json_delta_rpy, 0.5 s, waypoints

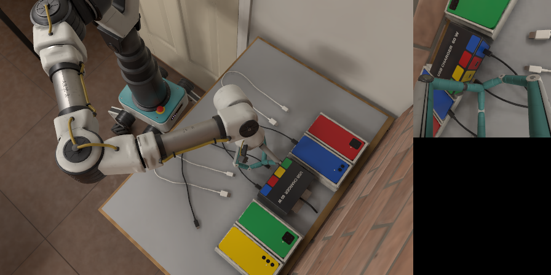R 684 -186 10, 46 -7 -88, -87 14 -47, 0, tips 0 -3 164, 8 2 166, -8 2 166. Camera 718 -478 955, -24 28 -93, 85 52 -6

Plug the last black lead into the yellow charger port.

{"arm": {"position": {"x": 15.3, "y": -2.2, "z": -2.9}, "rotation": {"roll": 0.2, "pitch": -0.8, "yaw": -0.1}, "thumb": {"thumb_x": 0.0, "thumb_y": 4.0, "thumb_z": -2.3}, "index": {"index_x": -10.6, "index_y": -3.7, "index_z": -5.6}, "middle": {"middle_x": 10.4, "middle_y": -3.9, "middle_z": -5.6}}}
